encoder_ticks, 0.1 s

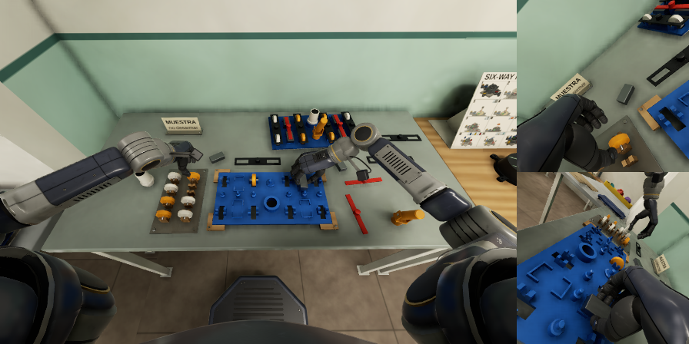R joints 54 61 -86 78 105 -74 -78, 464 -155 877, 0 15 -99, -7 99 15, 23, tips 15 26 124, 21 64 125, 4 64 125, -12 63 122, -27 61 109. L joints 65 76 -99 112 44 -63 54, 488 229 930, 1 1 -100, -100 3 -1, 40, tips 15 -19 124, 21 -75 125, 4 -74 126, -13 -75 122, -27 -77 110. Torso joints 596. Base. Head 0 55. Camera 106 0 1446, 57 0 -82, 0 -100 0
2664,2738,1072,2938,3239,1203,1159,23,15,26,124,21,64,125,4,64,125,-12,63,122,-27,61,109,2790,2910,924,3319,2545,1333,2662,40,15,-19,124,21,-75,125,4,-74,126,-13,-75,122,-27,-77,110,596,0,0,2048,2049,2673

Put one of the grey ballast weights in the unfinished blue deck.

2656,2746,1071,2935,3236,1200,1169,8,14,47,118,20,52,121,5,58,123,-12,58,120,-27,61,109,2790,2910,924,3320,2545,1333,2662,40,15,-20,124,21,-75,125,4,-74,126,-12,-74,122,-27,-77,110,596,0,0,2048,2048,2673
